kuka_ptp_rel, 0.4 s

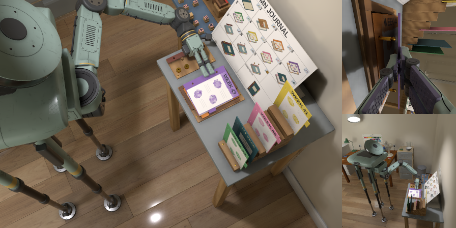R joints -83 98 120 95 -6 63 27, 678 111 832, 25 -94 -24, 6 -23 97, 2. Torso joints 618. Base. Camera 425 -567 2198, 5 37 -93, 98 -22 -3

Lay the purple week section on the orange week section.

PTP_REL {A1 0.45, A2 0.06, A3 0.82, A4 0.04, A5 -0.64, A6 -0.39, A7 1.29}
GRIP(0.0)
SET_torso({t1 -2.5})
